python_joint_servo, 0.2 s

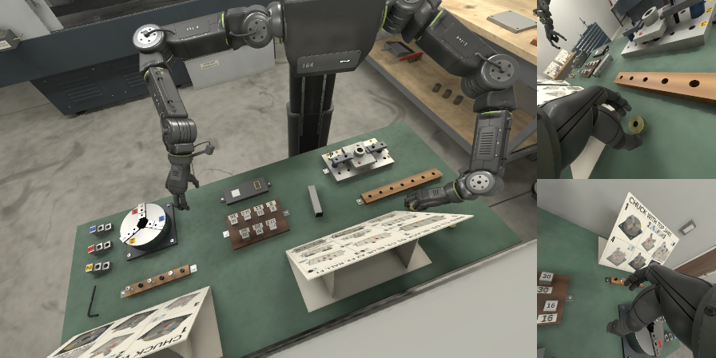R joints 12 90 -31 111 50 -48 59, 463 -462 205, 0 0 -100, 94 -34 0, 65, tips 13 0 104, 20 78 105, 5 78 105, -8 34 56, -18 33 50. L joints 62 46 -97 61 128 -63 -110, 483 276 39, 0 0 -100, 26 97 0, 43, tips 12 -11 105, 20 -68 106, 6 -67 106, -8 -34 55, -18 -33 50. Torso joints 886. Base. Camera 842 -196 815, -56 -4 -83, 6 99 -8
right.servo_j([0.214, 1.563, -0.543, 1.934, 0.870, -0.845, 1.028])
right.gripper.move(0.065)
right.move_thumb(0.013, 0.000, 0.104)
right.move_index(0.020, 0.078, 0.105)
right.move_middle(0.005, 0.078, 0.105)
right.move_ring(-0.008, 0.034, 0.056)
right.move_little(-0.018, 0.033, 0.050)
left.servo_j([1.089, 0.804, -1.686, 1.059, 2.230, -1.107, -1.912])
left.gripper.move(0.043)
left.move_thumb(0.012, -0.011, 0.105)
left.move_index(0.020, -0.068, 0.106)
left.move_middle(0.006, -0.067, 0.106)
left.move_ring(-0.008, -0.034, 0.055)
left.move_little(-0.018, -0.033, 0.050)
torso.move(0.886)
base.move(0.000, 0.000, 0.000)

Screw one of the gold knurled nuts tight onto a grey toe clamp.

left.servo_j([1.063, 0.784, -1.678, 1.019, 2.236, -1.100, -1.932])
left.move_thumb(0.012, -0.012, 0.105)
left.move_little(-0.018, -0.032, 0.049)
